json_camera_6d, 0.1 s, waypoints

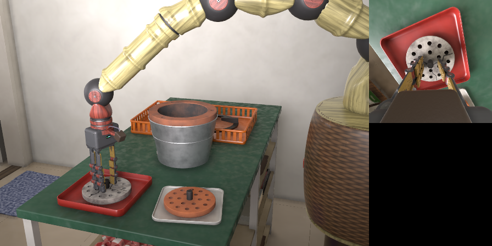R -238 176 1225, 1 94 33, 61 -27 74, 42. Base. Camera 611, -2 -94 -33
{"arm": {"position": [-0.238, 0.176, 1.225], "rotation": [-0.791, -0.192, 0.582, 0.612, -0.268, 0.744], "gripper": 0.042}, "base": [0.000, 0.000, 0.000]}

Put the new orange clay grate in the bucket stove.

{"arm": {"position": [-0.238, 0.162, 1.220], "rotation": [-0.788, -0.188, 0.586, 0.615, -0.265, 0.743], "gripper": 0.042}, "base": [0.000, 0.000, 0.000]}
